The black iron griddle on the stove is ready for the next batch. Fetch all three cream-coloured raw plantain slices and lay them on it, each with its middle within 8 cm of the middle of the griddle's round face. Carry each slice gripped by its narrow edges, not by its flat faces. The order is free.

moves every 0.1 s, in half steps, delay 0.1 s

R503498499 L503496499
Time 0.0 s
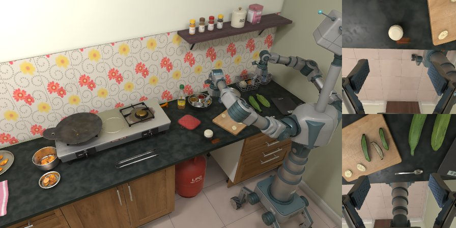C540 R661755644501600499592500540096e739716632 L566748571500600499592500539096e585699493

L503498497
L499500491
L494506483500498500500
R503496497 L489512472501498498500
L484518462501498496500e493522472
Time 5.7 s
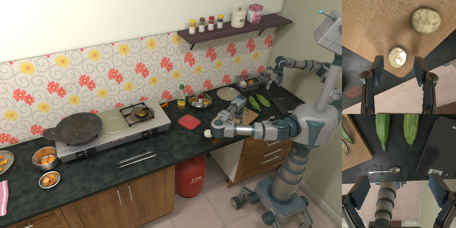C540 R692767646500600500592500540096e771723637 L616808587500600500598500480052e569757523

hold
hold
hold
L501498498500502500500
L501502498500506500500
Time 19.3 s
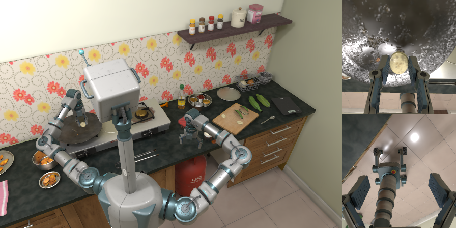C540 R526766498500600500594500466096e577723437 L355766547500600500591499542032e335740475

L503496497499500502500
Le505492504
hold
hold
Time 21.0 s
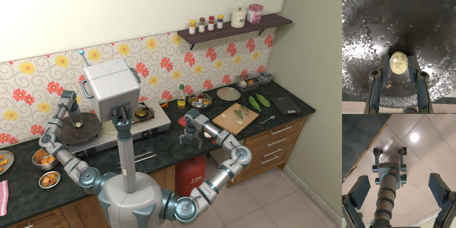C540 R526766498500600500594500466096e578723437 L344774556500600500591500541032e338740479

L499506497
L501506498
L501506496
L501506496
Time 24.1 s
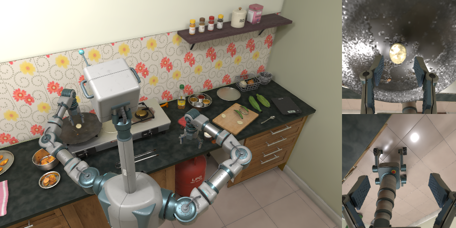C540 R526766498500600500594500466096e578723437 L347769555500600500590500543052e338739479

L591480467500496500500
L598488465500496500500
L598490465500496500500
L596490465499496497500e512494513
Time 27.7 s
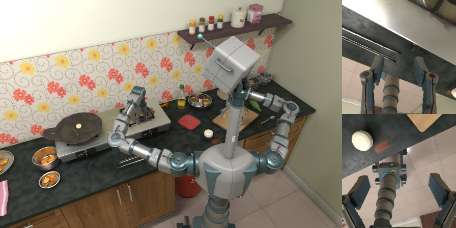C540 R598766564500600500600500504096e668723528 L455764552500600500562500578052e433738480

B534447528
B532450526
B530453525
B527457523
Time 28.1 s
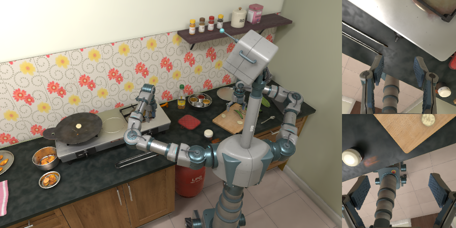C540 R609766582500600500599500512096e682723551 L468764558500600500556500583052e452738484

B525460521
B522465518
B519469516
B516474514
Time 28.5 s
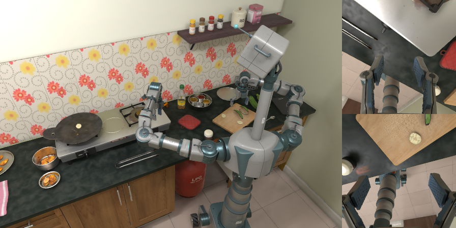C540 R617766595500600500598500518096e691723568 L477764562500600500551500586052e465738488

B513479511
B510484508
B507489506
B503494503
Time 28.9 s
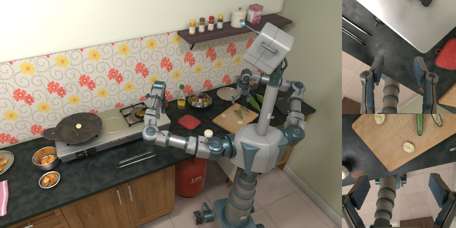C540 R620766601500600500598500521096e695723577 L481764565500600500548500588052e471738490

hold
hold
hold
hold
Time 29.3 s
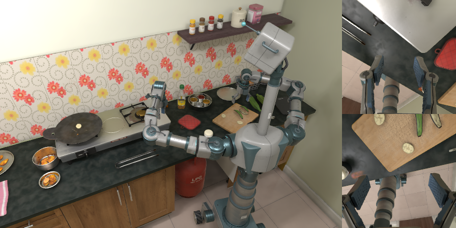C540 R620766601500600500598500521096e695723577 L481764564500600500548500588052e471738490

hold
hold
hold
hold
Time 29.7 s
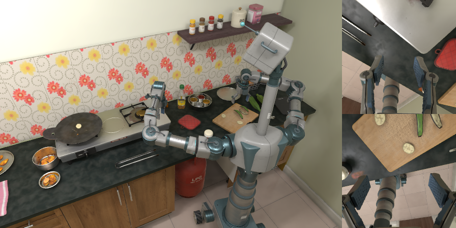C540 R620766601500600500598500521096e696723577 L481764565500600500548500588052e471738490

hold
R502500501500500500460 L506496500
R492514510500506500460 L524498504
R482530521500512500460 L545498510500498500500
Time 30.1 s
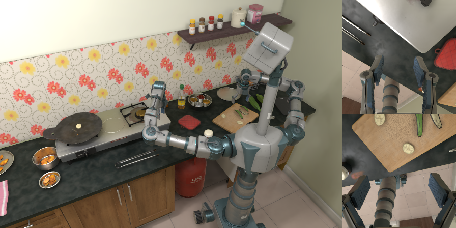C540 R619768602500600500598500519087e695724577 L483764565500600500548500588052e472738491

R471548532500516500465 L568498518
R465560543502520501500 L585498523500498500500
R461568548501520503500 L597500527500496500500
R459572549501520503500 L601500526e520490556
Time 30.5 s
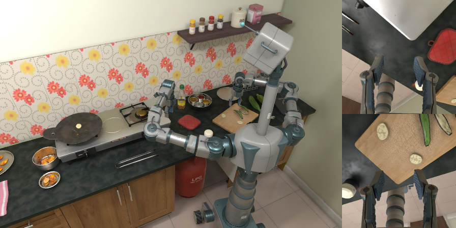C540 R612779609501600500600499507052e688728580 L497764569500600500547500588052e473737497

R460576545502520501500 L601500526500498500500e525484560
R465582538502520501500 L601498526500498500500
R473580528502520501500 L594498523501496498500
R482574521502518501500 L584498520
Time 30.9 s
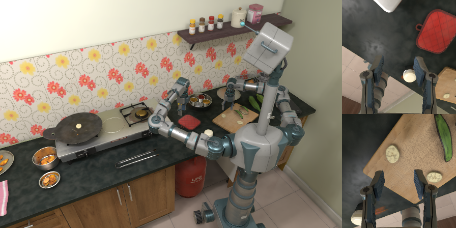C540 R603799620501600499599499490052e675739584 L521765576499600500544500590052e480734513

R490554511501516503500 L563498514
R497538503501512503500 L543498509500498500500
R500516500 L522498504
hold
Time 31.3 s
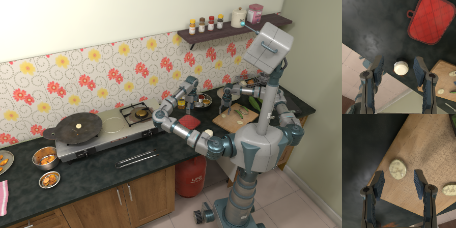C540 R601808622500600499598500481052e672744585 L531765579499600499543501590052e484733519

R501496496502500501500
hold
R503498499
hold
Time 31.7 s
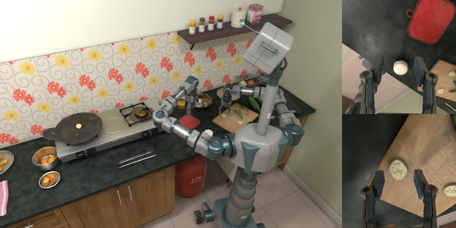C540 R601808622500600500598500481052e672744585 L531765579500600500543500590052e483733519

R503502499500496500500
R501506498500492500500
R501508498500490500500
R501506498500490500500
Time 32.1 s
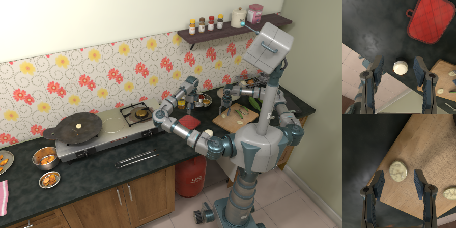C540 R601810622500600500599500486052e672745585 L531765579500600500543500590052e483733519

R503506499500492500500
R503508499500492500500
R503508499
R501508498
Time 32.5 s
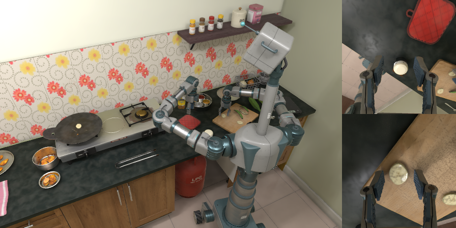C540 R601812622500600500600500492052e672746585 L531765579500600500543500590052e483733519

R503508499
R503508499
R503506499
R503506499
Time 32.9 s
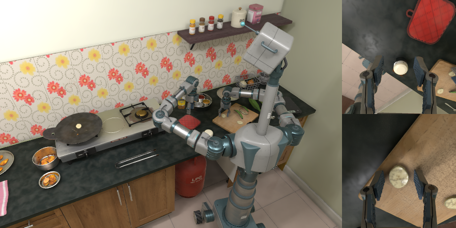C540 R601814622500600500600500492052e671747585 L531765579500600500543500590052e483733519

R503498499
hold
hold
hold
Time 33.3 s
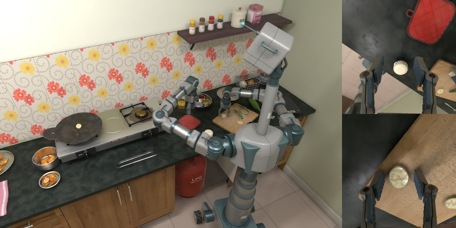C540 R601814622500600500600500492052e671747585 L531765579500600500543500590052e484733519

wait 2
R503494499
R503492499502500501490
R503494497502500501477
R503496497
hold
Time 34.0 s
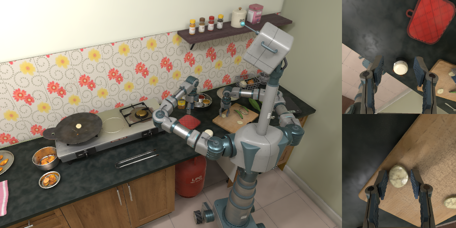C540 R601814622500600500600500491033e672747585 L531765579500600500543500590052e483733519

hold
hold
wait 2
R503474497 L525496503e510488512
R505448498 L548496509e523474525
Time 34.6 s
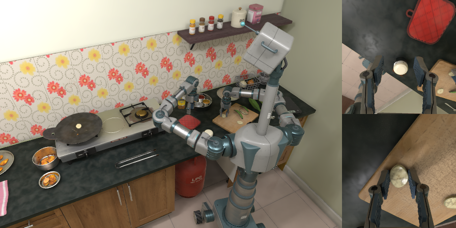C540 R601813622500600500600500492032e672746585 L531766579500600500543500590052e484732520

R519424501 L570496513
R537414503 L586496516
R563422508 L597496520
R583436511 L601498522
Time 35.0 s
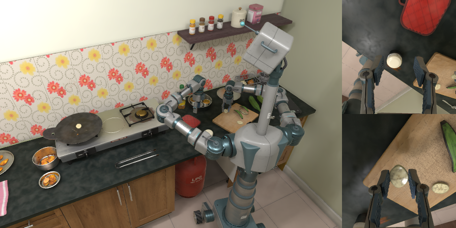C540 R606797623500600501600500492032e679738584 L547765583499600499543501590052e494728531

R597450514 L601502520e564490557
R603456516 L601504520e564490551
R603460514498500499500 L598510518
R605460517 L597518520
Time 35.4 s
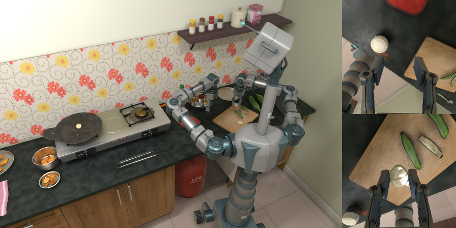C540 R628787626500600500600500492033e696734579 L569767588499600499543501590052e508726543

R603462516 L595526520
R603460516 L593532519
R603460514 L587538517
R602460513e541488475 L584542516e571518532
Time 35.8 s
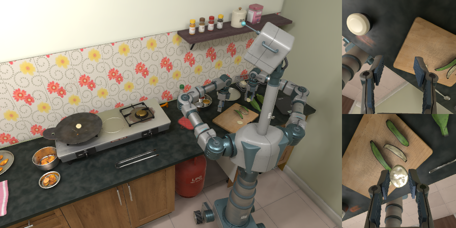C540 R651778630499600500600501492033e709733573 L590773593499600499543501590052e525729552

R599458515e537488475 L583548517e577522528
R599458515e529488479 L581550517e575524527
R591464514 L579552516
R579468512 L577552517
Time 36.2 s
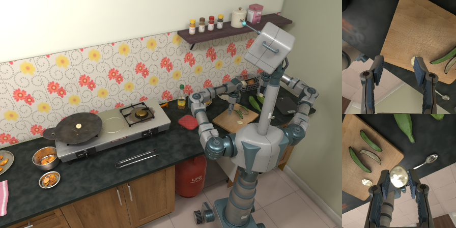C540 R673770634499600500600501492033e717730568 L609784597499600499543501590052e542733558

R557474506 L571558515
R537480503 L565564513e574552508
R517488500 L552568510
L536568507
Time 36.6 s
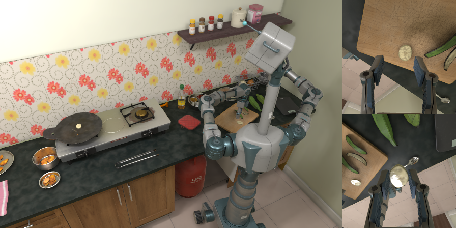C540 R685766636499600500600501492033e720728566 L625798601499600499543502590052e558743560

L516556504
L504536501
L499518497503500499500
hold
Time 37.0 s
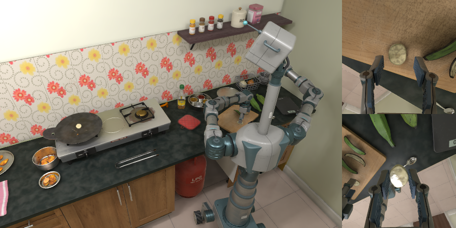C540 R685766636500600500600500492033e719729566 L629809602499600499543501590052e561748560

hold
hold
hold
hold
R497496497 L494496498
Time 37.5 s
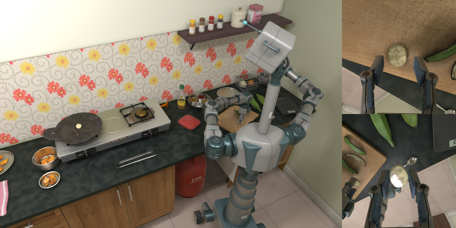C540 R685766636500600500600500492032e720729566 L629809602500600500543500590052e561748560

R495496496 L492496497
hold
hold
hold
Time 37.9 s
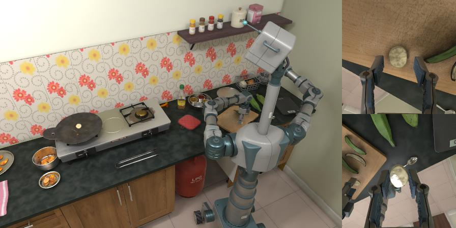C540 R685766636500600500600500492032e719729566 L628809602500600500543500590052e560748560

L499498497500502500500
L497502497500506500500
L495506496500510500500
L495508496501510498500
L497508497501506498500
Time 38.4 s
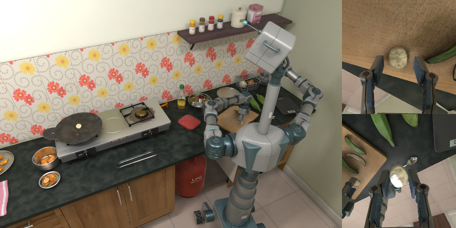C540 R685766636500600500600500492032e719729566 L628811602500600500548500588052e559749560

L497508497
L497508497
L497508497
L499506497
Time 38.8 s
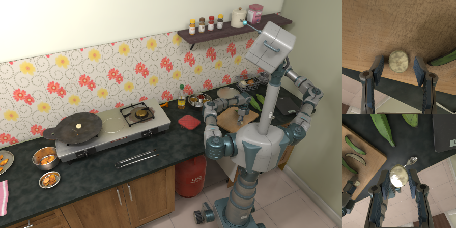C540 R685766636500600500600500492032e719729566 L628813602500600500549500587052e559751560

L499506497
L499496497
hold
hold
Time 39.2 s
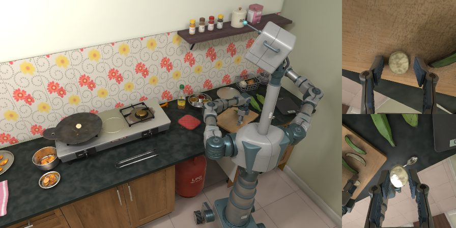C540 R685766636500600500600500491032e719729566 L628814602500600500549500587052e559751560

hold
hold
hold
L499494497
L499492497500502500477
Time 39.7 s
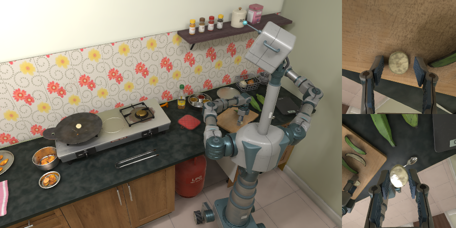C540 R685766636500600500600500492032e719729566 L628813602500600500549500587052e559751560

hold
L498496495500500500500
hold
hold
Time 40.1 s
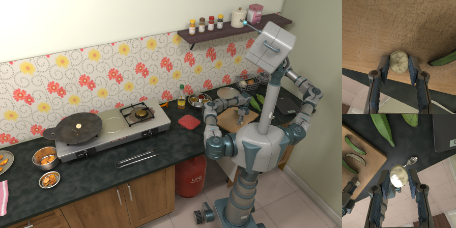C540 R685766636500600500600500492032e719729566 L628813601500600500550500587033e559751560

L499498497500500500496
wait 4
R484496490 L497474497500504500500
R468496484 L494448498500508500500
R451496478 L485426499500512500500
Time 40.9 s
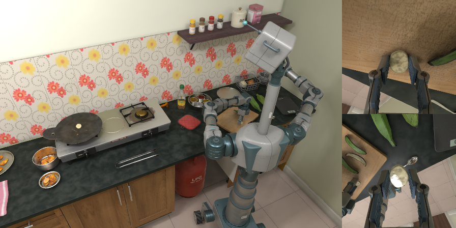C540 R684766636500600500600500491033e719729566 L628811601500600500551500586033e559750560

R440496472 L473414499500514500500
R432496469 L449416499500514500500
R429496468 L430424500500514500500e446456495
R429496468 L415434501500516500500
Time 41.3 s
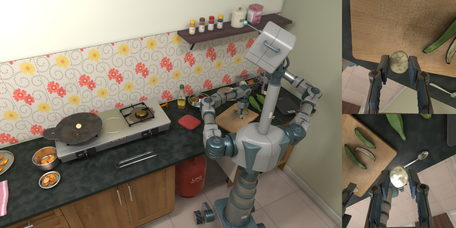C540 R672766631500600500600500491032e717728567 L622794602500600501559499581033e553742560

R429496468 L406442502499516502500
R431496468 L403448503497514501500
R431496468 L405446504498514499500
R431498468e472490513 L405448504500514500500
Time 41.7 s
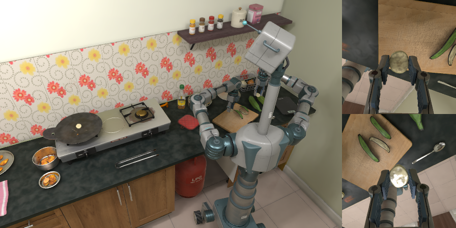C540 R655766623500600500600500491032e711727571 L600780603501600500569499573033e532734556

R432498469 L408448503499514502500
R438496471 L415452501499514502500
R444496473 L425456501499514502500
R458496481 L442466500499512502500e474482484
